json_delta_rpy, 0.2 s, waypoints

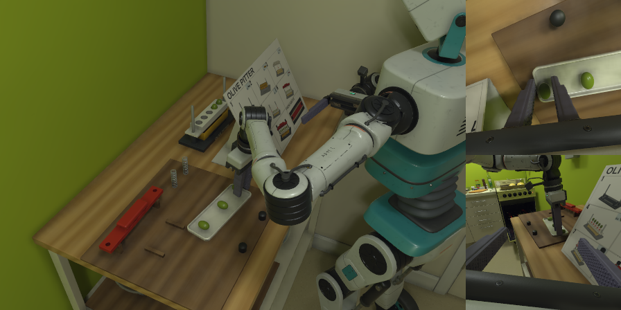R 275 145 156, -17 97 -16, 97 13 -21, 128. L 286 429 35, 10 3 -99, -30 95 0, 29. Base. Camera -406 949 885, 63 -44 -64, -56 -83 2

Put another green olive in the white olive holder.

{"left": {"position": {"x": 0.2, "y": 0.1, "z": -0.1}, "rotation": {"roll": 0.0, "pitch": 0.0, "yaw": 0.1}, "grip": 0.20}, "base": {"forward": 0.1, "left": 0.0, "turn_left": 0.0}}
